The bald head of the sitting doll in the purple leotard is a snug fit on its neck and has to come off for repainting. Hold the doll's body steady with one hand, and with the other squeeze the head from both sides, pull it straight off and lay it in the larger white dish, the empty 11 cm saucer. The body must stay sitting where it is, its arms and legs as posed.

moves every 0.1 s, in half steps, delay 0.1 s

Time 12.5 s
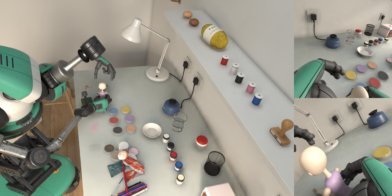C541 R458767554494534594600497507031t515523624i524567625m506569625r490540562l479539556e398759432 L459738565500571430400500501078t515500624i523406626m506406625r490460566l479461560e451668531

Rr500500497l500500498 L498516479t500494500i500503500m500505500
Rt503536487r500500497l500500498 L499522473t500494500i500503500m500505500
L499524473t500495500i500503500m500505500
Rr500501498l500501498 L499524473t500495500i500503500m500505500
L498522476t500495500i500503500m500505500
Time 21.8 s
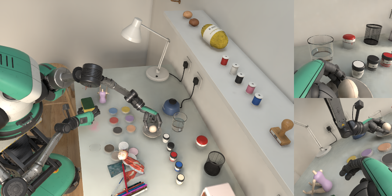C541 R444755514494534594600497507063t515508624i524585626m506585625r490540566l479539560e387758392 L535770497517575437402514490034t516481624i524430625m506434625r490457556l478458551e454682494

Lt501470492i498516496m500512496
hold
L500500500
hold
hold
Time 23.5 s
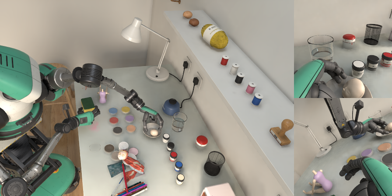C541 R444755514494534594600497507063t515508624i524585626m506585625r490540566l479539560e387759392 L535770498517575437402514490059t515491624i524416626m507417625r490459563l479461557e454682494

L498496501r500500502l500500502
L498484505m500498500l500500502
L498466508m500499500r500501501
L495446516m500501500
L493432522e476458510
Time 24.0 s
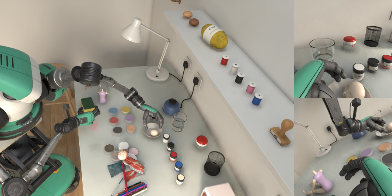C541 R444755514494534594600497507063t515508624i524585626m506585625r490540566l479539560e387759392 L534764499517576437401514490060t515491624i524416626m507415625r490460566l479461560e452678493

L491426530e474454516
L489424535e474456514
L491428534e475462513
L492436532
L494446526
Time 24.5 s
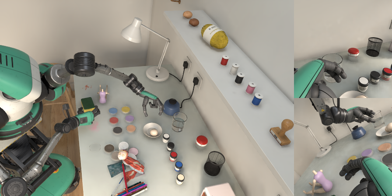C541 R444755514494534594600497507063t515508624i524585626m506585625r490540566l479539560e387758392 L532745508517576437402514490060t515491624i524416626m507416625r490460566l479461560e445668497

L495454521
L495474512
hold
hold
hold
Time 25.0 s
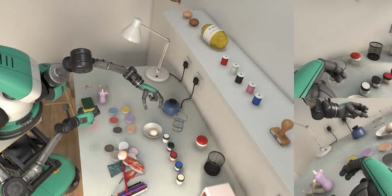C541 R444755514494534594600497507063t515508624i524585626m506585625r490540566l479539560e387758392 L531740510517576437402514490060t515491624i524416626m507416625r490460566l479461560e443665497

hold
hold
hold
hold
hold
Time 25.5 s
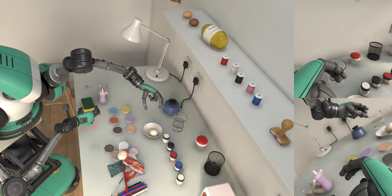C541 R444755514494534594600497507063t515508624i524585626m506585625r490540566l479539560e387758392 L531740510517576437402514490060t515491624i524416626m507416625r490460566l479461560e443665497

hold
hold
hold
hold
hold
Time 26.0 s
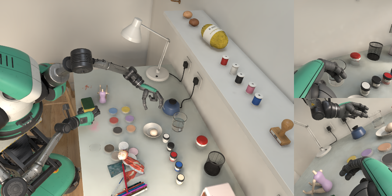C541 R444755514494534594600497507063t515508624i524585626m506585625r490540566l479539560e387758392 L532740510517576437402514490060t515491624i524416626m507416625r490460566l479461560e443665497

done
